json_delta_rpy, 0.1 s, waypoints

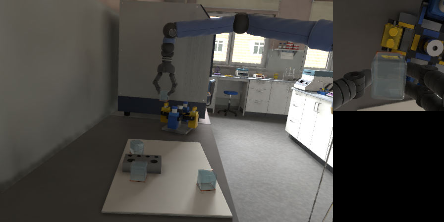R 862 -641 240, 1 0 -100, -96 29 -1, 40, tips 0 -32 176, 15 31 178, -15 31 178. Base. Camera 934 780 463, -6 -97 -24, -100 5 7

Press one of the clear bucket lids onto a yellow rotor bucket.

{"arm": {"position": {"x": -11.1, "y": -28.7, "z": -1.6}, "rotation": {"roll": 0.0, "pitch": 0.4, "yaw": -5.9}, "grip": 0.17, "thumb": {"thumb_x": 0.0, "thumb_y": 23.5, "thumb_z": -8.7}, "index": {"index_x": 0.0, "index_y": -19.9, "index_z": -5.9}, "middle": {"middle_x": 0.0, "middle_y": -18.9, "middle_z": -5.9}}, "base": {"forward": -0.7, "left": 0.1, "turn_left": 0.0}}
